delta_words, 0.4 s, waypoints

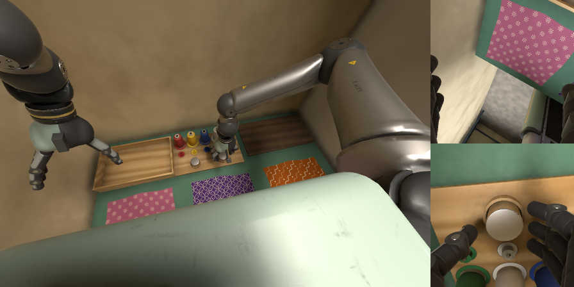R 40 632 307, -1 100 1, -98 -1 -21, 54, tips 0 -36 145, 23 35 147, 0 36 147, -23 34 146. L -336 345 130, -22 91 -36, 82 37 43, 126, tips 0 76 145, 23 -74 147, 0 -74 147, -23 -74 147. Base. Head -12 60. Camera 1493, 0 87 50, 100 0 0

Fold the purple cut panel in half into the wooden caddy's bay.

R left 2 up 38 away 4 ccw 6 open 1t500500500i500500500m500499500r500500500 L right 0 B500500500
